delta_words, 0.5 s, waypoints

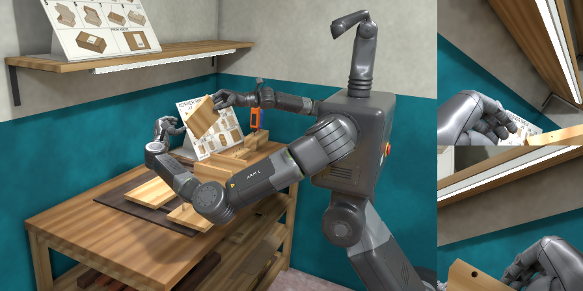R -11 353 1450, -74 41 -54, -67 -37 64, 11, tips 16 30 124, 21 56 125, 4 56 125, -12 55 121, -27 55 109. L -133 396 1324, 64 4 77, 72 34 -61, 33, tips 15 -22 124, 21 -71 125, 4 -71 125, -13 -72 122, -27 -74 109. Base. Camera 689, 1 34 94, 100 -3 0

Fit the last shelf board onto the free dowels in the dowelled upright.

R down 1 away 1 tipaway 0 close 11t500521493i499485494m500496498r500499500l500500500 L right 30 down 14 away 49 tipaway 2 cw 4 tipright 5 open 1t500500500i500500500m500500500r500500500l500500500 B500501500
